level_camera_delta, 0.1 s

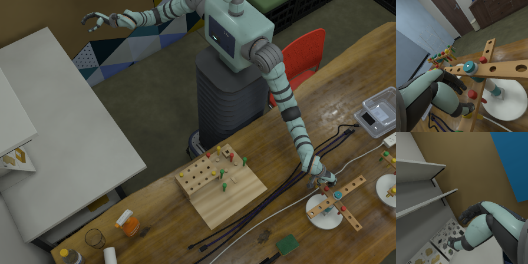R -549 1229 1282, -81 23 -55, -59 -15 80, 42, tips 13 12 104, 18 67 105, 3 67 105. L 525 1575 626, 2 100 -3, -100 2 6, 30, tips 13 -18 104, 18 -60 105, 3 -61 105. Base. Camera 1809, -2 87 50, 100 3 0

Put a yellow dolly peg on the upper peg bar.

R499500500500500500501i500500500m500500500 L449503513500520500499t500500500i500500500m500500500 B500500500
